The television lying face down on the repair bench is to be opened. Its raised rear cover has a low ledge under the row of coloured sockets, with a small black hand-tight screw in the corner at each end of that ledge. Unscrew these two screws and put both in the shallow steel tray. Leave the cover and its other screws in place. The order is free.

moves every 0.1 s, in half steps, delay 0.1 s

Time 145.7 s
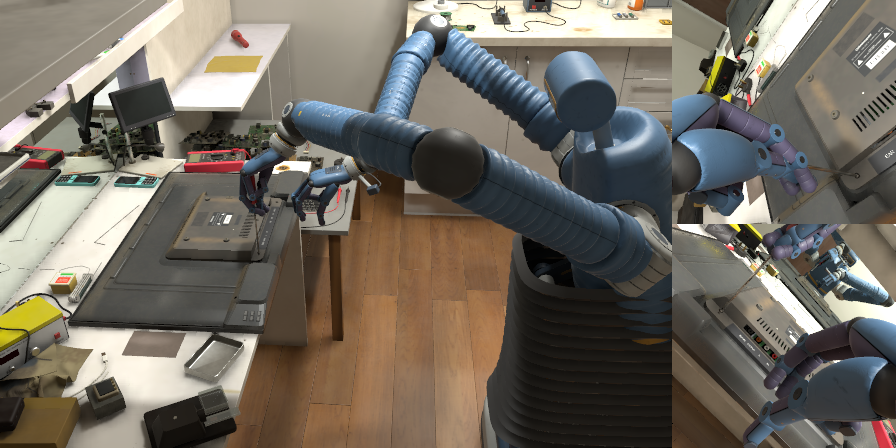C532 R484723615466594498406466495035t515517644i524566642m507566642r492532570e569642726 L458702588497598481599499484000t517449642i523464639m506454642r491464558e550630490

R501496496 L498506477500598498500e495576406
L495506483502592498500e486586423
R502496500 L492506487502588498500e482592438
R502496502 L490504486500584498500e475594457
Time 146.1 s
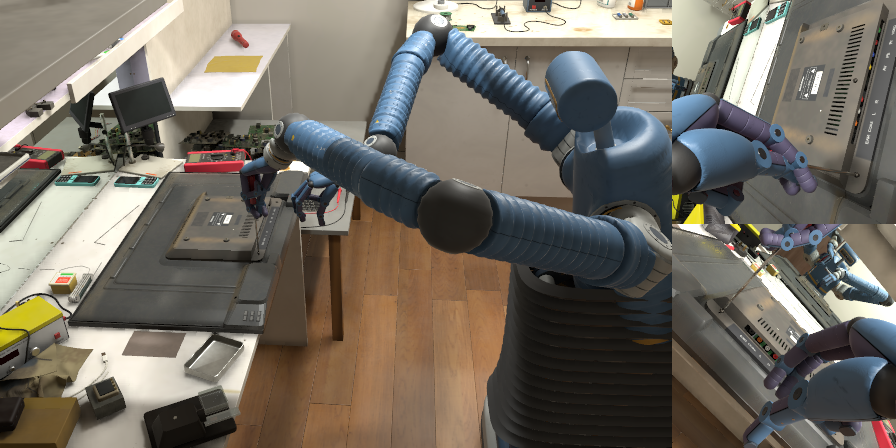C532 R484723615466594499406466496035t515517644i524566642m507566642r492532570e569641726 L456702585486598487568500427000t517449642i524464639m506454642r491464558e550645474

L489504490500584498500e465598478
L487504492500584498500e460596495
L487504494500586498500e455596513
L484504497500590498500e449586536
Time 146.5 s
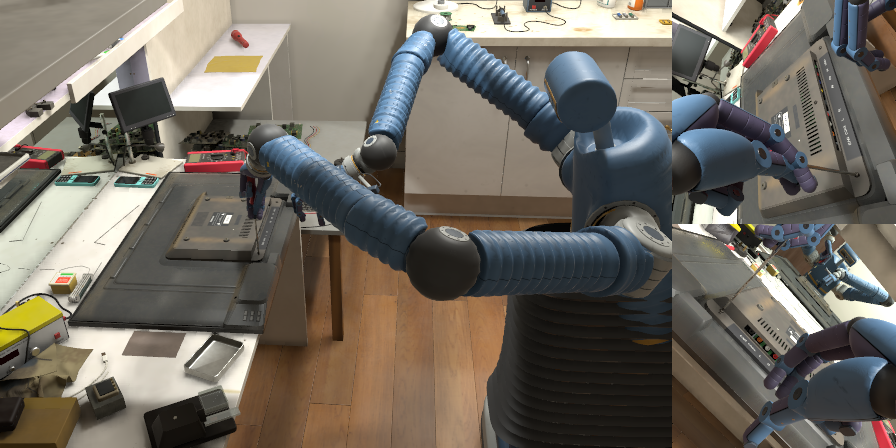C532 R484723615466594499406466495035t515517644i524566642m507566642r492532570e569642726 L453702583481598497516500401000t517449642i524464639m506454642r491464558e544662470

L484504501498594498500e448570558
L485504506498594498500e446556578
L489504506498580498500e452540581
L495504505498548498500
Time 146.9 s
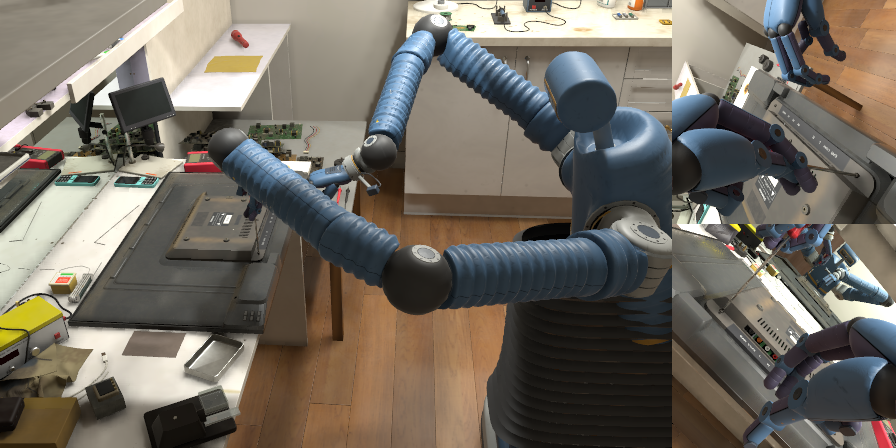C532 R484723615466594499406466495035t515517644i524566642m507566642r492532570e569641726 L450702584483598509455500411000t517449642i524464639m506455642r491464558e535673481

L500504502498518500500
R504498499
R502496498
hold
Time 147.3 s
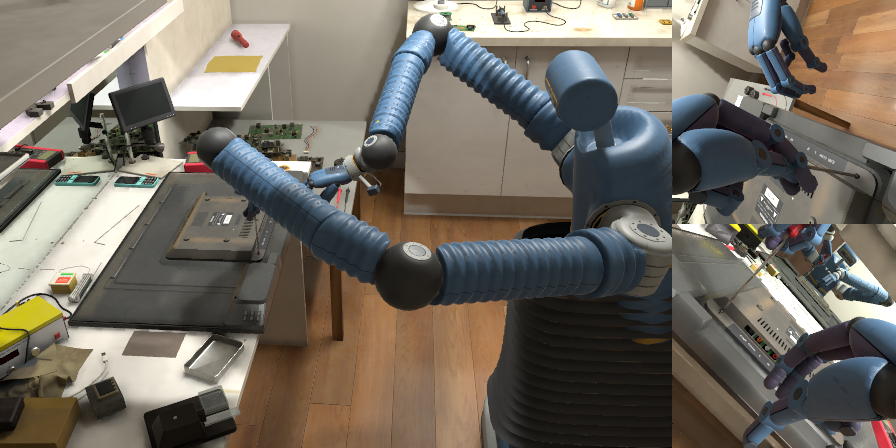C532 R485723615466594499406466496035t515517644i524566642m507566642r492532570e569641726 L449702584483598510448500414000t517450642i524464639m506455642r491464558e534673484

L506504499498474498500
L515504496498436498500e525484449
R502496500 L519504495498410500500e541466434
L521504497500406500500e541448448
